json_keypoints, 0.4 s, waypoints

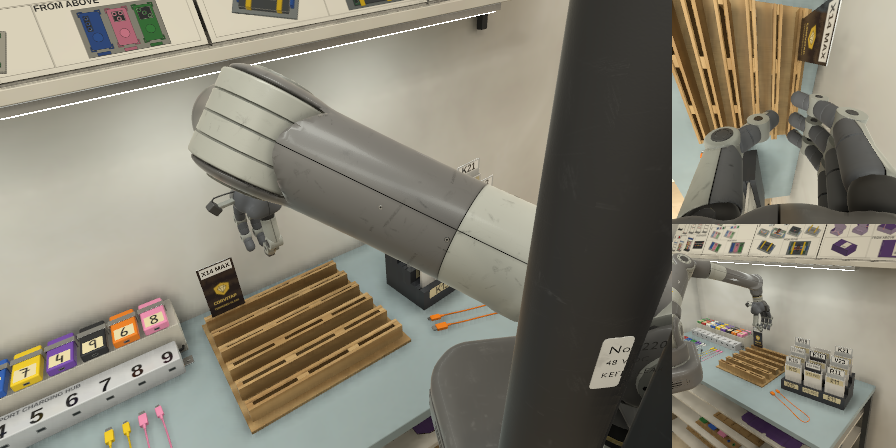R 575 438 227, 15 7 -99, 86 48 17, 12, tips 0 -19 176, 30 17 178, 0 17 178, -30 17 178. Camera -204 263 735, 85 2 -53, -5 -99 -11
{"arm": {"points": [557.3, 429.3, 345.4, 561.2, 430.4, 224.4, 589.0, 445.9, 229.7], "thumb": [0.0, -19.0, 176.0], "index": [30.3, 17.4, 178.5], "middle": [0.0, 16.6, 177.7], "ring": [-30.3, 16.7, 178.5]}}

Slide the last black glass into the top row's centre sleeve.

{"arm": {"points": [566.8, 559.9, 332.3, 567.9, 560.2, 211.2, 595.9, 575.3, 215.8], "thumb": [0.0, -18.9, 176.1], "index": [30.3, 17.3, 178.5], "middle": [0.0, 16.1, 177.6], "ring": [-30.3, 16.6, 178.5]}}
